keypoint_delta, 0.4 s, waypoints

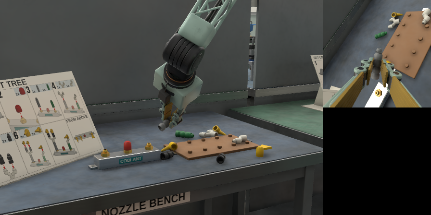R 30 335 1420, -8 68 72, 69 56 -46, 23. Base. Camera 1263, 0 21 98, 100 -1 0

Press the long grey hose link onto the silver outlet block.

R472523448452445511427420552 B500500500
